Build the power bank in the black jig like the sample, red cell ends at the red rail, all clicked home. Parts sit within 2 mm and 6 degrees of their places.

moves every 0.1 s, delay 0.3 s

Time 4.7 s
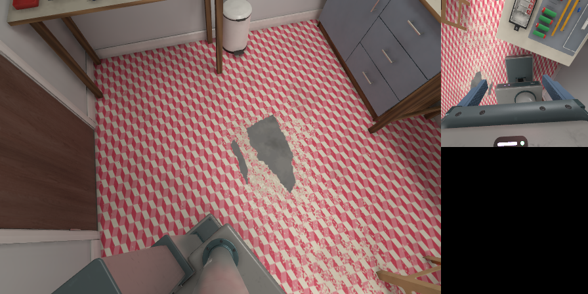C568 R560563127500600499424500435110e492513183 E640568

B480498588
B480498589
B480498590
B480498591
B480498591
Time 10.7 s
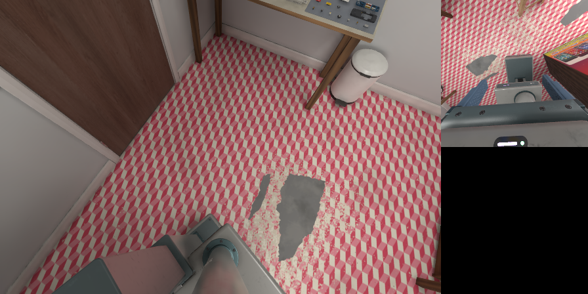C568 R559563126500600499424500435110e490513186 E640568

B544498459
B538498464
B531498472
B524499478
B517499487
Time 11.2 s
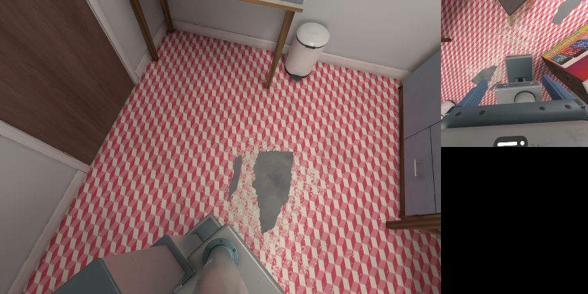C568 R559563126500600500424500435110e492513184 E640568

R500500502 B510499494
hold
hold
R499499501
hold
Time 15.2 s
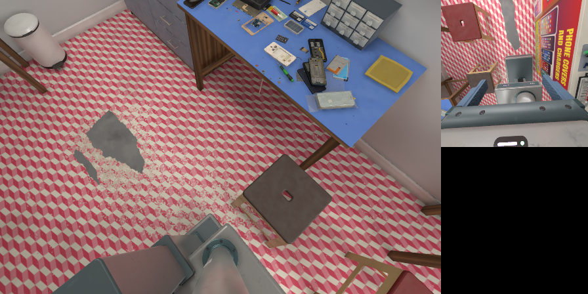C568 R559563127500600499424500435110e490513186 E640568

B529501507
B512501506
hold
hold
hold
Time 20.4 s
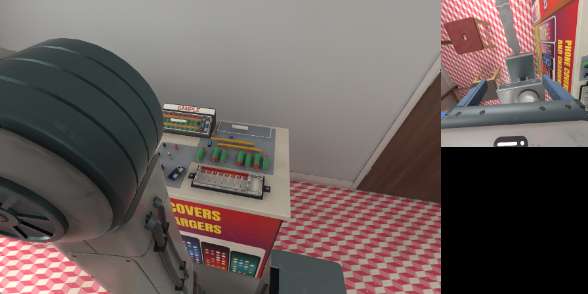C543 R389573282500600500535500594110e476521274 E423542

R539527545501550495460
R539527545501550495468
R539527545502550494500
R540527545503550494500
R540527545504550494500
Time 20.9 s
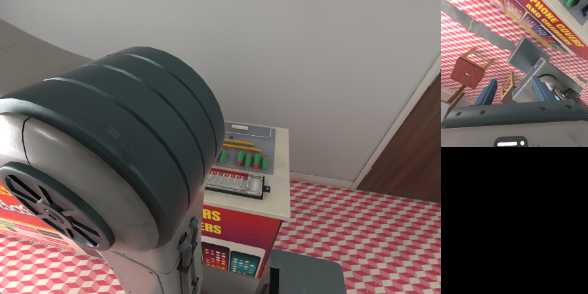C543 R407586304506600497592496538061e485522273 E423542

R540527544504550493500
R540527545504550493500
R539527545505550493500
R539527545506550492500
R539527545506549491500
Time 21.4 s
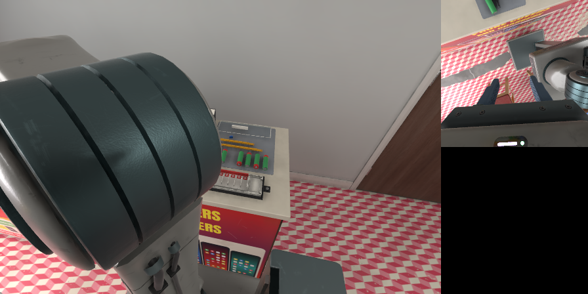C543 R428600327512599493586486451061e484522272 E423542

R539527546507549491500
R538527546507548492500
R536525542507544492500
R531523537507539492500
R524519529506531493500
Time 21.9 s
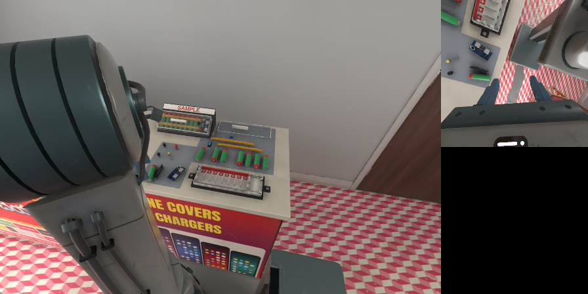C543 R449614350518598489514487402061e471522281 E423542

R518515523505524495500
R512512515504515497500
R507509509503509498500
R503505503
R500502501
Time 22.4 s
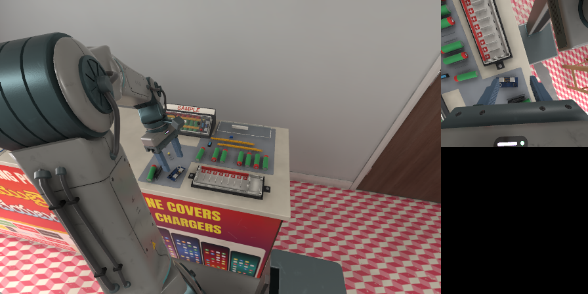C543 R462625366522597487456498410061e457526296 E423542

R499501500
hold
hold
R500500500
R500501501500500500493
R499507503
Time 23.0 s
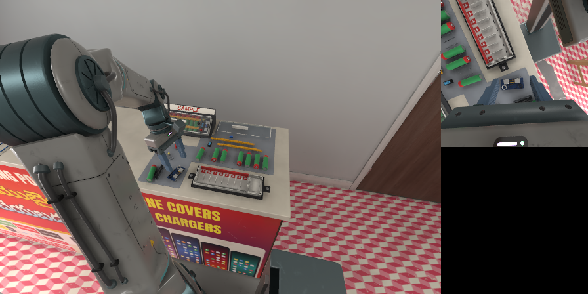C543 R463627368523597488451500413061e455527299 E423542

R498515506
R496523508
R496527509500499500500
R497526506
R499522503
R500516501
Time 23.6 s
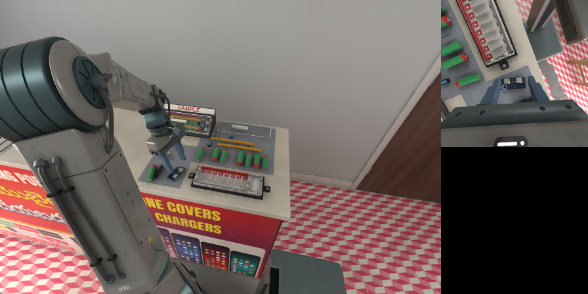C543 R462632370523597488451500413054e452529303 E423542

R500510500
R500505500
R500502500
R500501500
hold
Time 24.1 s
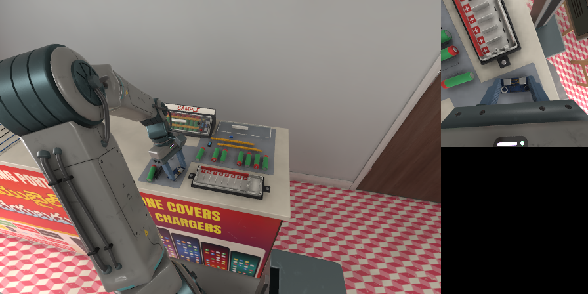C543 R462642372523597488452500412054e447532309 E423542

hold
hold
R500500500500500500476
hold
hold
hold
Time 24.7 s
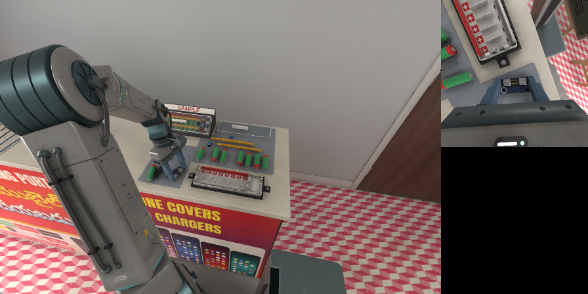C543 R462643372523597488452500412054e447533309 E423542

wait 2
R500491500
R503481499
R516473497500498500500
R531472494500496500500
R547480491500494500500
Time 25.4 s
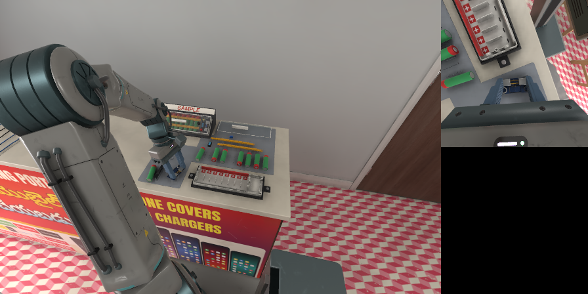C543 R462641371523597488452500412045e448532308 E423542

R558492489500493500500
R563499488500493500500
R563500488500492500500
R562500488501492499500
R560500489501492499500
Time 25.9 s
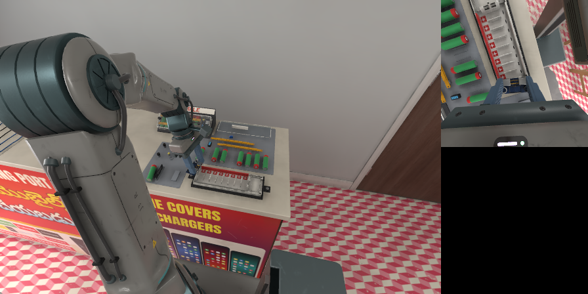C543 R479631369523597490459500409045e458527301 E423542

R555500490500493499500
R550500491500494500500
R542501492500495500500
R536503493500496499500
R529506495500496499500
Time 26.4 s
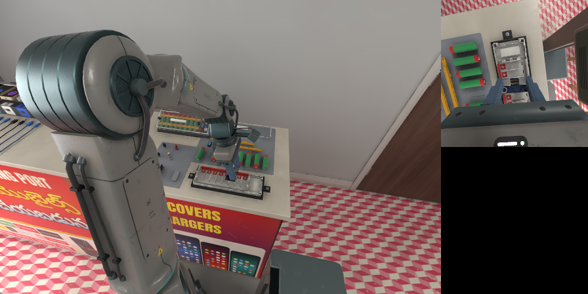C543 R513632362525597494473501404045e467525300 E423542

R521508497
R512508498500498500500
R505508499
R502506500
R500503500
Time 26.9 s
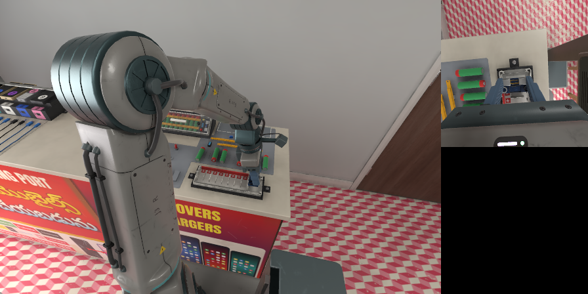C543 R529634360526597495479501402045e471527304 E423542

hold
hold
hold
hold
R500505500501501500500
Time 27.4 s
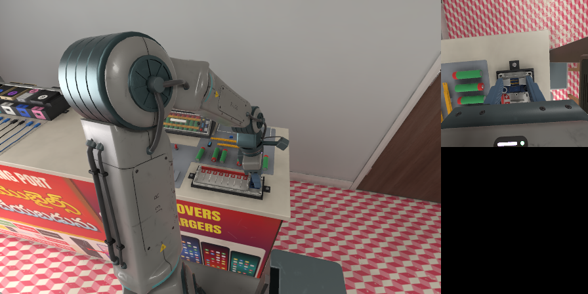C543 R529636359526596495480500402045e471527306 E423542

R500510499
R500513499
R500512499
R500510500
R500507500
hold
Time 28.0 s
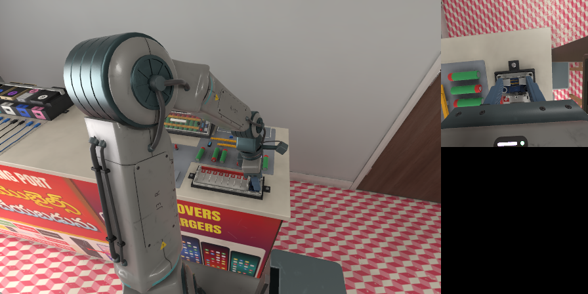C543 R529640359526597496479501402045e471528308 E423542

hold
hold
R500500500
hold
hold
hold
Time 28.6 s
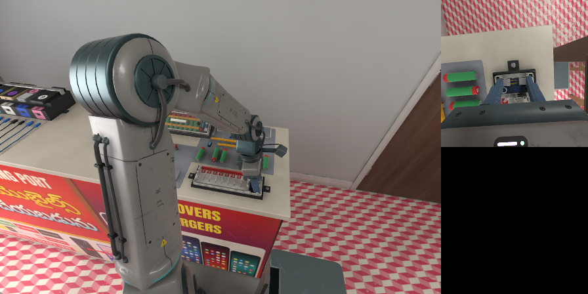C543 R529642359526597496479501402045e471529310 E423542

R500500500500500500510
R500500500500500500504
hold
hold
hold
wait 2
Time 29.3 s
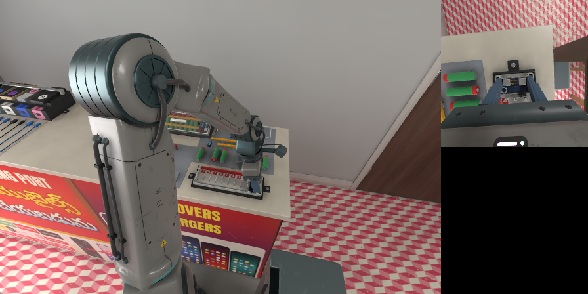C543 R529642359526597496479501402049e471529310 E423542

hold
R500492501
R499483504500500501500
R494478518500498504500
R489479535500497507500
R484487551500496510500
R481496560501495512460
R480500563501495513500
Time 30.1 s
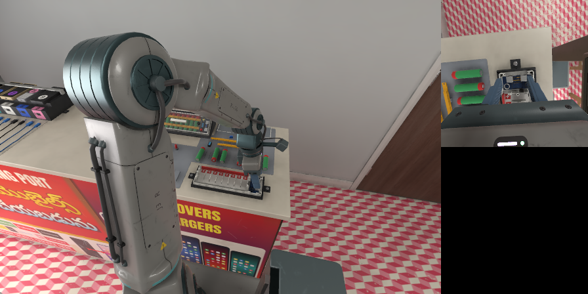C543 R528637362524597496480501402049e471528308 E423542

R480500563502495513500
R480500563502494512500
R480500561502494512500
R482501557502495511500
R484502550502496510500
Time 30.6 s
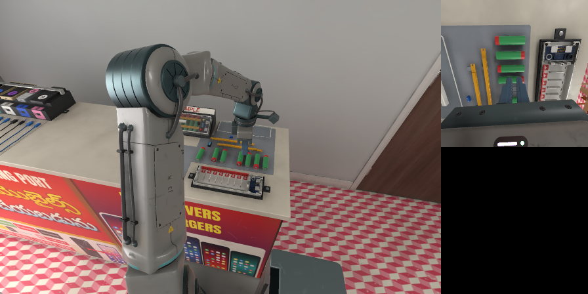C543 R519633391504600498488498401008e474537325 E423542

R487503540502497508500
R491505530502498506500
R495507518502499504500
R497507509
R499505503
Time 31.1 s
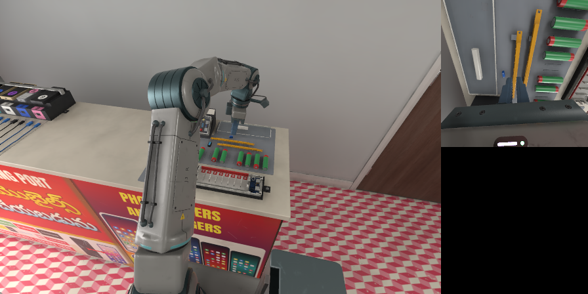C543 R510634418486599499497499400008e480552343 E423542

R500503501
hold
hold
hold
R500508499500499500500
